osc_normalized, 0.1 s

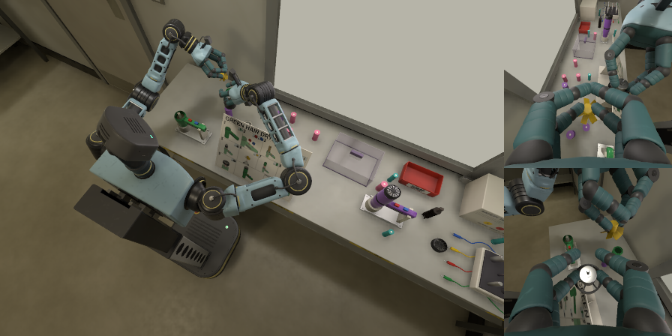R 479 -50 1202, 21 77 -60, 97 -26 0, 19, tips 19 -18 131, 19 18 131, -19 18 131, -19 -18 131. L 543 2 1230, 10 -79 -60, -99 -13 0, 0, tips 19 7 126, 19 -2 123, -19 -12 130, -19 12 130. Base. Camera -70 -470 1997, 35 21 -91, 47 -88 -2

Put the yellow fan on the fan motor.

[0.002, 0.001, -0.001, 0.000, 0.000, 0.000, 0.66, 0.000, 0.000, 0.000, 0.000, 0.000, 0.000, 0.000, 0.000, 0.000, 0.000, 0.000, 0.000, 0.002, 0.003, -0.001, 0.000, 0.000, 0.000, 1.00, 0.000, 0.028, 0.018, 0.000, -0.031, 0.034, 0.000, -0.024, 0.034, 0.000, 0.022, 0.041, -0.035, 0.146, 0.001]
